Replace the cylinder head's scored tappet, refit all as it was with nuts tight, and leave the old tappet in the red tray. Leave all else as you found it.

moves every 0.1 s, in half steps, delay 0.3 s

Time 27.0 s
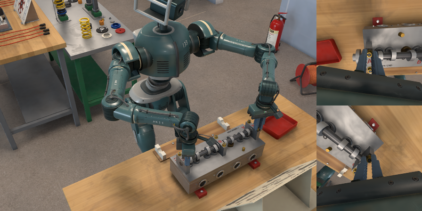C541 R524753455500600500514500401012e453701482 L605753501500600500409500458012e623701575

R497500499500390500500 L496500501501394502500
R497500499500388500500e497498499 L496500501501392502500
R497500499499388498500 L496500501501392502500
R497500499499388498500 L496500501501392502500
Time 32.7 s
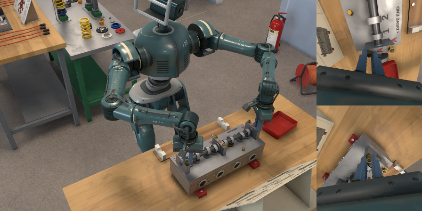C541 R523753455500600500401500489012e453701482 L605753502500600500471500596012e623701575

R498500501500388500500 L501498502502392499500e500498500
R496500501500388500500 L499498503502392499500
R496500501500390500500e497496499 L499498503502394499500
R498500501500388500500 L499498503502392499500
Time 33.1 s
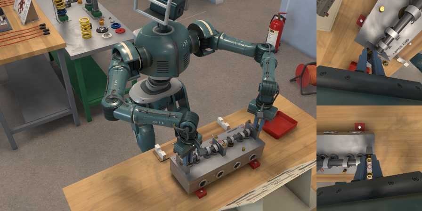C541 R523753455500600500441500419012e453701482 L605753501500600500411500545012e623701575

R498500501499386498500 L499498503502390499500e500496500
R498500501499388498500 L499500503501392502500
R498500501500388500500 L499500503501392502500
R498500501498390501500e499496498 L499498503503394501500e500498500
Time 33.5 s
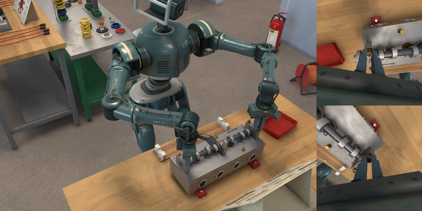C541 R523753455500600500520500402012e453701482 L605753501501600500406500467012e623701575

R498500501498388501500 L498498501503392501500
R498500501500388500500 L496498501502392499500
R498500501500388500500 L496498501500392500500e502498499
R498500501499390498500e499496498 L496498501500392500500
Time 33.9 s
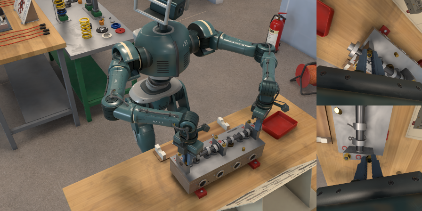C541 R523753456500600500586500449012e453701482 L605753502500600500458500409012e623701575

R498500501499388498500 L498498501500392500500
R498500501500388500500 L498498501501392502500
R498500501500388500500 L498498501501392502500
R498500501499396498510e499504498 L498500501500400500510e500498500
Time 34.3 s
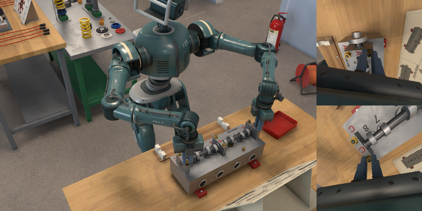C541 R523753456500600500596500529012e453701482 L605753502500600500537500407012e623701575

R498500501500434500500e499494498 L497500499500436500500
hold
R502498499 L500500500
hold
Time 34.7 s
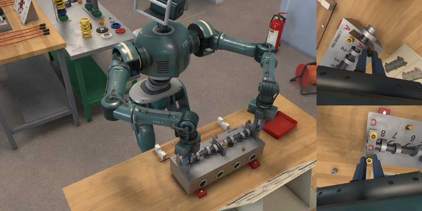C541 R523753456500600500555500583022e453701482 L605753502500600500587500450022e623701575

hold
hold
R500500500500544500500 L500500500500544500500
R500500500500588500500 L500500500500590500500
R500500500500606500500e499500498 L500500500500608500500
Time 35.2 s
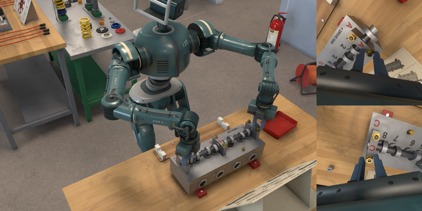C541 R523753456499600500554500584022e453700482 L605753502500600500587500451022e623701575

R500500500500608500500 L500500500500606500500
R500500500500608500500 L500500500500606500500
R500500500500608500500e500496500 L500500500500608500500e502496499
R500500500501608502500 L500500500500608500500
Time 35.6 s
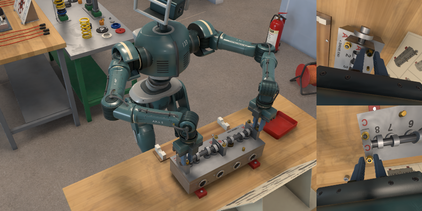C541 R523753456500600500593500537022e453701482 L605753502500600500542500409022e623701575

R500500500500606500500 L500498500500606500500
R500500500500608500500 L500500500500608500500e502500499
R500500500502606499500 L500500500498606501500
R500500500502608499500e502496499 L500500500498608501500e503502503
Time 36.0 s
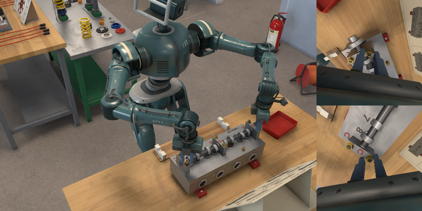C541 R523753456500600500591500458022e453701482 L605753502500600500464500407022e623701575

R500500500501606502500 L500500500500608500500
R500498500501608502500 L500500500500608500500e501496497
R500500500500608500500 L500500500500606500500
R500502500500608500500 L502500499500608500500
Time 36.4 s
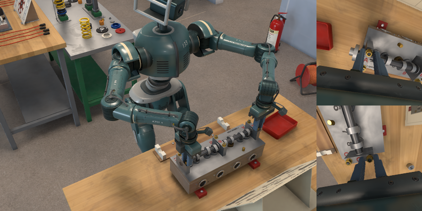C541 R523753456500600500533500406022e453701482 L605753502500600500408500462022e623701575

R500502500500608500500 L500500500500610500500e500498500
R500500500500608500500 L500500500500608500500
R500500500500610500500 L500500500497608499500
R500500500502610499500e502498499 L500502500498608501500e503498501
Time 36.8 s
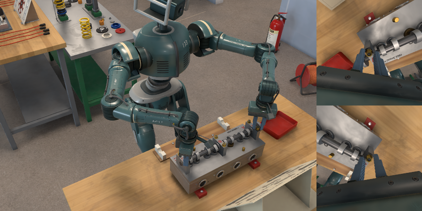C541 R523753456500600500455500411022e453701482 L605753502500600500408500539022e623701575

R500500500502608499500 L500500500500608500500
R500498500500608500500 L500498500499608498500
R500500500501606502500e502498499 L500500500500608500500
R500500500501608502500 L500500500500608500500
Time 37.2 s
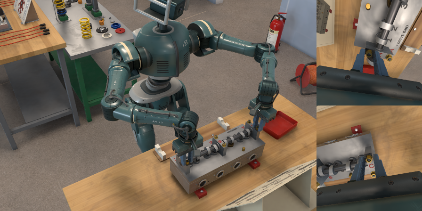C541 R523753456500600500404500471022e453701482 L605753502500600500465500594022e623701575

R500500500500608500500 L500500500500608500500e502496499
R500500500500608500500 L500500500498608501500
R500500500500600500500 L500500500498600501500
R500500500500562500500 L500500500500562500500
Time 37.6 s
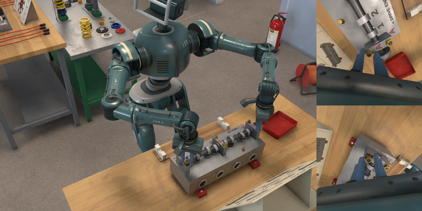C541 R523753456499600500413500549022e453701482 L605753502500600500544499590022e623701575

R500500500500522500500 L500500500500522500500
hold
R500500500500500500478 L500500500500500500478
hold
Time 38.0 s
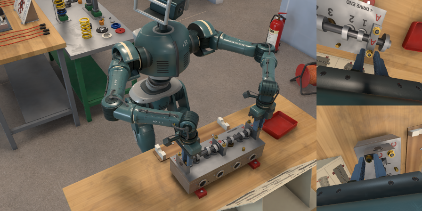C541 R523753456500600500454500589022e453702482 L605753502500600500586500551022e623701575

hold
hold
hold
hold
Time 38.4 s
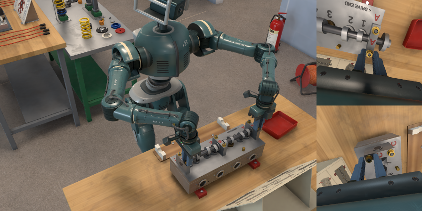C541 R523753456500600500455500589022e453702482 L605753502500600500586500551013e623701575

hold
hold
hold
hold
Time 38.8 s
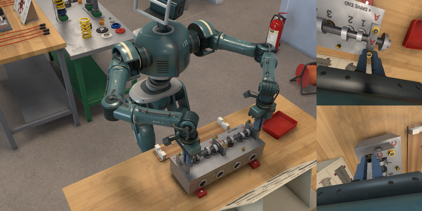C541 R523753455500600500454500589012e453702482 L605753502500600500586500551012e623701575

R498500501500454500500e499494498 L500500500500454500500e503496501
R498500501500408500500 L500500500500410500500
R498500501500392500500 L500500500500394500500
R499500503500392500500e499498498 L500500500500394500500e500498500
R499500503500392500500 L500500500500394500500
R499500503500388500500 L500500500500390500500
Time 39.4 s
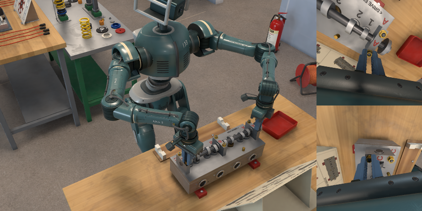C541 R523753455500600500415500553012e453701482 L605753502500600500549500587012e623701575

R498500501500390500500e499498498 L500500500502392499500
R498500501500392500500 L500500500502394499500
R498500501500390500500 L500500500500392500500e502496499
R498500501500390500500 L501500502500392500500
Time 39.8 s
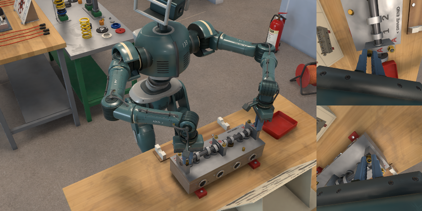C541 R523753455500600500403500476012e453701482 L605753502500600500471500596012e623701575

R498500501500390500500 L501500502500392500500
R496500501500390500500e499504498 L499500503501392502500e500498500
R496500501500388500500e500496500 L499500503501392502500
R496500501500388500500 L499500503502390499500
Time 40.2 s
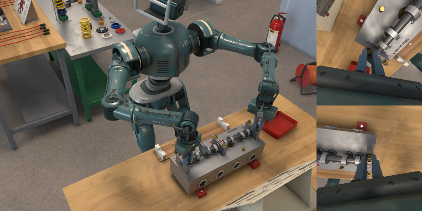C541 R523753455500600500451500413012e453701482 L605753501500600500411500546012e623701575

R498500501500390500500 L499500503503390501500
R498500501500390500500e497498499 L499500503501392502500
R498500501500390500500 L499500503500392500500
R498500501499390498500 L498500501501392502500
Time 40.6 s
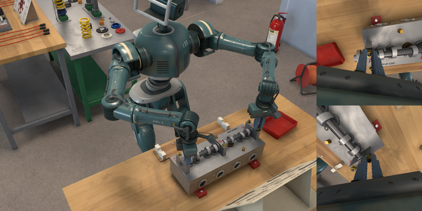C541 R523753455500600500530500405012e453701482 L605753501500600500406500467012e623700575

R498500501499392498500e497498499 L498500501501394502500
R497500499500392500500 L498500501502392499500
R498500501498390501500 L498500501502390499500
R498500501497392499500e496496501 L498500501501394502500e503498501
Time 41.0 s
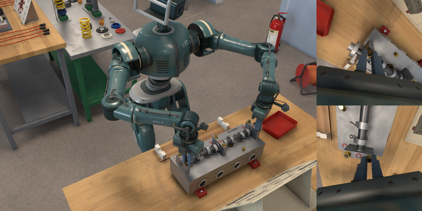C541 R523753456500600500590500456012e453701482 L605753502500600500458500409012e623701575

R498500501499390498500 L498500501500392500500
R498500501500390500500 L498500501500392500500
R498500501500392500500 L498500501500392500500
R500500500500398500510e499498498 L498500501500400500510e500498500
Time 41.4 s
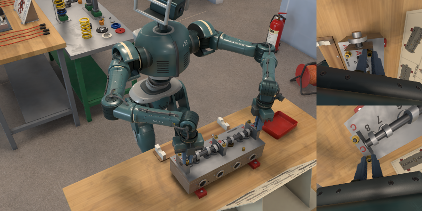C541 R523753456500600500593500536012e453700482 L605753502500600500537500407012e623701575

R498500501500436500500 L498500501500438500500
L500500500500478500500
hold
R502500499500500500500
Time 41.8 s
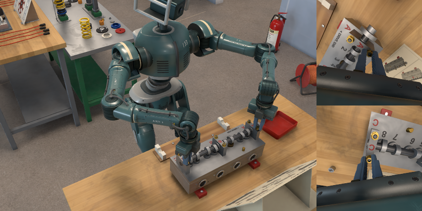C541 R523753456500600500550500587021e453700482 L605753502500600500586500450022e623701575

L500500500
hold
hold
R500500500500546500500 L500500500500544500500
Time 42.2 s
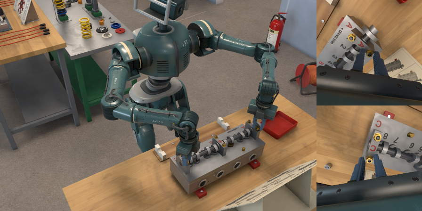C541 R523753456500600500549500587022e453700482 L605753502500600500587500451022e623701575

R500500500500590500500 L500500500500588500500
R500500500500606500500e499498498 L500500500500606500500e500498500
R500500500500608500500 L499500498500608500500
R500498500500608500500 L500500500500608500500
R500500500500608500500e503496501 L500500500500608500500e502498499
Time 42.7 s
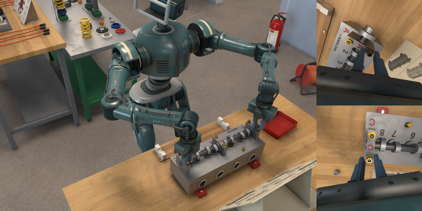C541 R523753456500600500580500560022e453701482 L605753502500600500560500420022e623701575

R500500500501608502500 L500500500500610500500
R500500500502608499500 L500498500500608500500
R500500500502608499500 L500500500501608502500e502498499
R500500500500606500500 L500502500500606500500
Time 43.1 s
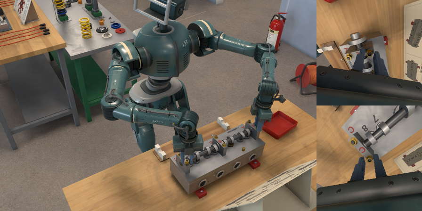C541 R523753455500600499599500483022e453700482 L605753502501600500483500401022e623701575

R500500500501606502500 L500500500498606501500
R500502500501608502500e501498502 L500500500500608500500e502498499
R500500500500610500500 L500500500500608500500
R500498500500608500500 L500500500500608500500
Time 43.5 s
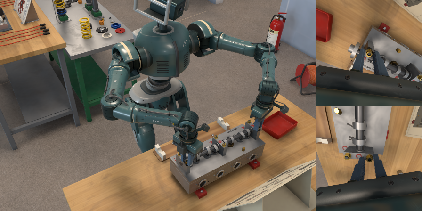C541 R523753456500600500557500418022e453701482 L605753502500600500418500443022e623701575

R500500500500608500500 L501500502500608500500
R500500500500608500500e500496500 L500500500500610500500e502496499
R500500500502606499500 L500500500498608501500
R500500500502608499500 L500498500498606501500
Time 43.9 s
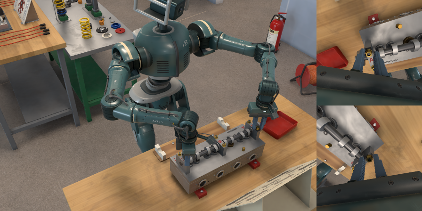C541 R523753456500600500479500402022e453701482 L605753502500600500402500521022e623701575

R500502500501610502500 L500500500500608500500e500498500
R500500500501606502500 L500502500499608498500
R500500500500606500500 L500500500499608498500
R500500500500608500500e499498498 L500500500500608500500
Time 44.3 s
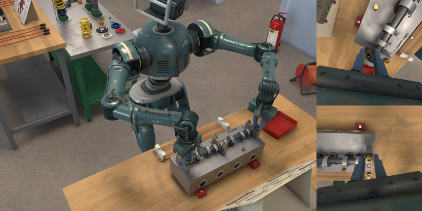C541 R523753456500600500415500447022e453701482 L605753502500600500447500585022e623701575

R500500500500608500500 L499500498500606500500e500496500
R500500500500608500500 L500500500498606501500
R500500500500608500500 L500498500498608501500
R500500500500600500500 L500500500500602500500
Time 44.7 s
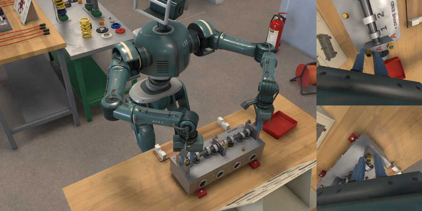C541 R523753456500600500403500524022e453701482 L605753502500600500525499597022e623701575

R500500500500564500500 L500500500500564500500
L500502500500522500500
hold
R500500500500500500478 L500500500500500500478
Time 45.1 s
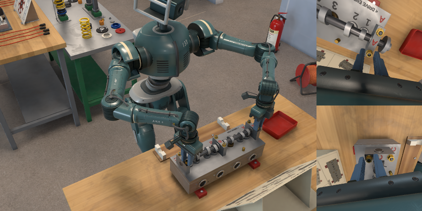C541 R523753456500600500445500584022e453701482 L605753502500600500584500554022e623701575

hold
hold
hold
hold
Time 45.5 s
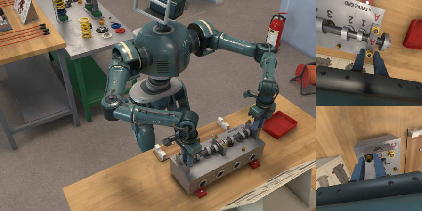C541 R523753456500600500449500586016e453701482 L605753502500600500586500551017e623701575

hold
R499500503500460500500e499494498 L500500500500454500500e500494500
R499500503500420500500 L500500500500410500500
R499500503500404500500 L500500500500394500500
R499500503500402500500e499502498 L500500500500392500500e499498498
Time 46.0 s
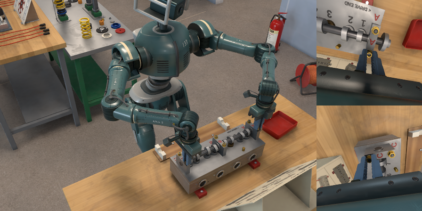C541 R523753455500600499446500584012e453701482 L605753502500600500584500554012e623701575

R499500503500402500500 L500500500502392499500
R499500503501404502500e502496499 L500500500502394499500
R499498503501404502500 L500500500500394500500
R499498503500404500500 L500500500500392500500
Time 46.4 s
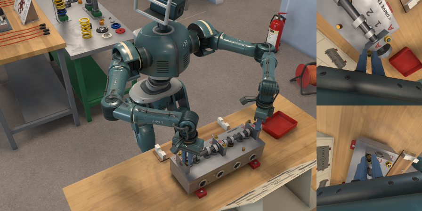C541 R523753455500600499404501530012e453701482 L605753502500600500520500598012e623700575

R499498503500404500500 L501498502500392500500
R499498503500402500500e502496499 L501498502500394500500e503496501
R496498501500404500500 L501498502503394501500
R496496501500404500500 L499498503503392501500
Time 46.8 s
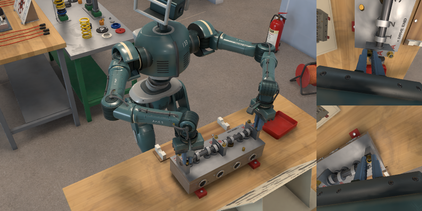C541 R523753455500600500408500460012e453701482 L605753502500600500443500582012e623701575

R496496501500404500500e497502499 L499496503500392500500e500496500
R496496501500404500500e500496500 L499496503500394500500
R496496501498402501500 L499496503502394499500
R496496501498402501500 L499496503502392499500
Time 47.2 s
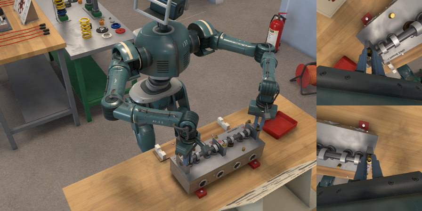C541 R523753455500600500458500409012e453701482 L605753501500600500401500517012e623700575

R496494501500404500500e500494500 L499496503500392500500e501502497
R496494501500404500500 L499494503500394500500
R498494501498404501500 L498494501500394500500
R497494499498404501500e501500497 L496494501500392500500e500496500
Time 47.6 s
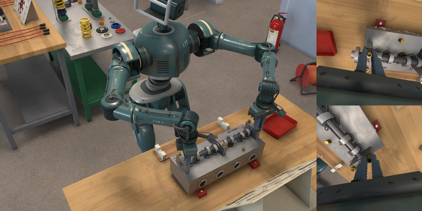C541 R523753456500600500528500404012e453700482 L605753501500600500420500440012e623700575

R497494499500404500500 L496494501500392500500
R497494499499402498500e498494501 L496494501501392502500e501498497
R497494499499404498500 L496494501501392502500
R498498501498412501500 L498494501500398500500
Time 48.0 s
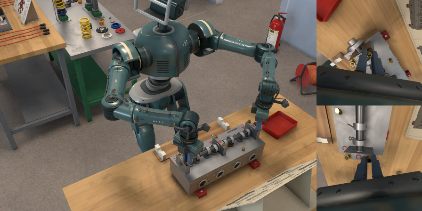C541 R523753456500600500584501446012e453701482 L605753502501600500486500401012e623701575

R498502501500444500500 L497500499500438500500
L498502501500478500500
R500500500 L498500501
hold
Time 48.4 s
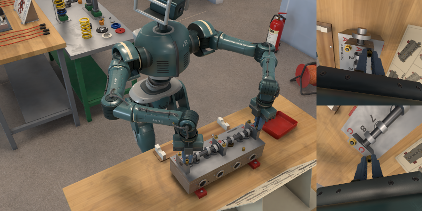C541 R523752456499600500600501509012e453700482 L605752502500600500558500418012e623701575

R500498500
R500486500e499500498 L497486499e499486498
R500476500e502484499 L497474499e497486499
R505474502e501484502 L492472501e499486498
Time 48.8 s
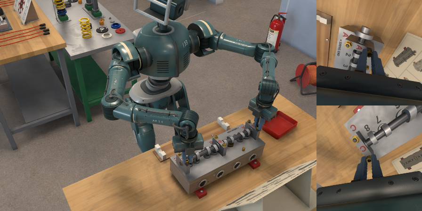C541 R523752456500600500599500513012e453700482 L605752502500600500561500421012e623701575

R512480504e509490501 L487482505
R524490506e525492499 L475490507500504500500
R538496509 L459496509500506500500
R559498514 L437498513500508500500
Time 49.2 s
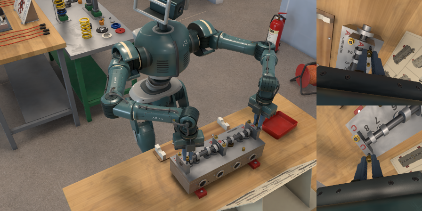C541 R524747456500600500599500513012e454698482 L603747502500600500561500420012e623698575

R577500518 L417500518500508500500e491492486
R580502521e576496510 L413502519502510499500e489494483
R573502518 L422502518503510501500e489502483
R559514514497500499500 L433514514501508502500e490508485
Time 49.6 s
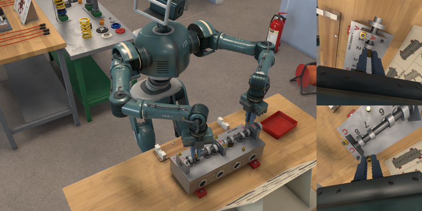C541 R536747459500600501599500513012e466698483 L590747505501600500556499417012e622698573

R540536511 L450532510e491514486
R523554504 L472548504500502500500
R509562501 L490562502
R503568501 L498570501
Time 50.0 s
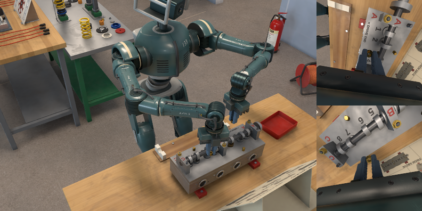C541 R549750462500600500599500513012e478698485 L576750508500600500551500414012e619699570

R500562500 L502566499
R500544500 L502548499
R499528498 L500530500
L500512500
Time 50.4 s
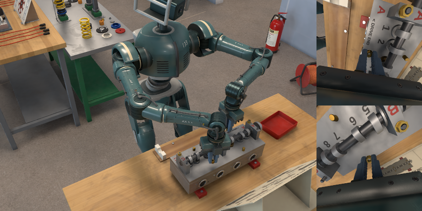C541 R550764462500600500599500513012e479705486 L574764509500600500551500414012e619706569

hold
R500500500
hold
R500500500500500500513 L500502500500500500513
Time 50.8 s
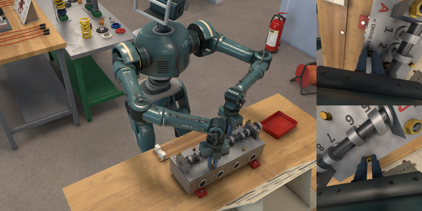C541 R550767462500600500599500513012e479707486 L574767509500600500551500414012e619708569

hold
hold
hold
hold
hold
